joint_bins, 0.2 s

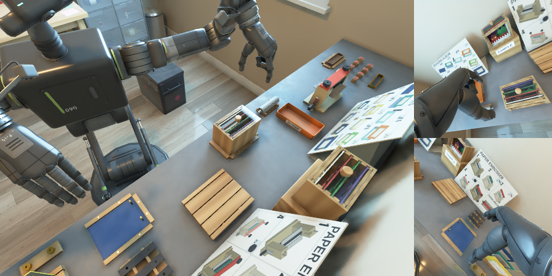R joints 128 34 -81 109 -87 80 -131, 450 -34 272, 0 0 -100, 85 52 0, 96, tips 15 -12 123, 21 106 124, 4 106 125, -13 107 122, -28 104 102. L joints 126 96 -67 110 81 -108 33, 340 527 271, -1 0 -100, -90 -44 1, 54, tips 15 0 124, 15 -94 126, 6 -44 74, -10 -40 66, -22 -39 59. Torso joints 175. Base. Camera 761 134 675, -52 28 -80, 46 89 1

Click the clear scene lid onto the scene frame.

done
